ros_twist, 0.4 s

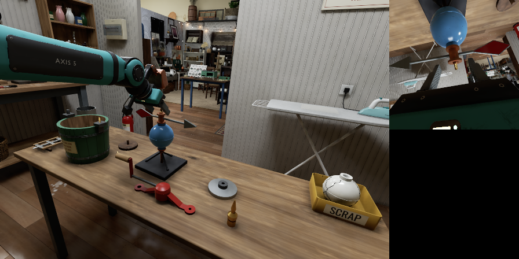R 575 241 266, 66 31 -69, -42 91 0, 65. Camera 206 -389 471, 62 69 -36, 76 -65 5

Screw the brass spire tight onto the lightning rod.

twist: {linear: {x: -0.034, y: -0.203, z: -0.024}, angular: {x: -0.12, y: 0.35, z: -0.32}}
gripper: {position: 0.065}
